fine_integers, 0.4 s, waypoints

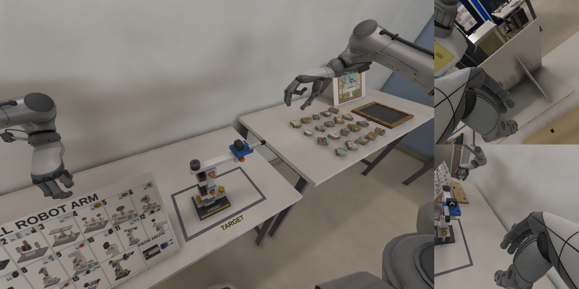R 621 -432 352, -9 26 -96, 50 85 18, 38, tips 14 23 134, 25 78 135, 7 77 136, -11 43 72. L 502 391 205, -5 -3 -100, 96 26 -5, 21, tips 15 -32 134, 26 -69 136, 7 -69 135, -11 -43 71. Base. Camera 138 -18 633, 74 -15 -66, -20 -98 0
62146,-43171,35150,-7463,-28695,-3378,3791,1414,2345,13384,2548,7771,13534,702,7740,13551,-1057,4303,7157,50249,39115,20529,-18994,-24734,786,2064,1548,-3201,13437,2597,-6894,13567,719,-6877,13499,-1064,-4327,7102,0,0,0

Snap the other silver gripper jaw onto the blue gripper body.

62128,-43117,35160,-7460,-28686,-3371,3785,1418,2321,13383,2547,7773,13532,703,7821,13551,-1058,4303,7078,46495,53374,15564,-18971,-24689,666,2086,1545,-3134,13429,2599,-6888,13565,718,-6907,13549,-1067,-4342,7086,23,-2,-1
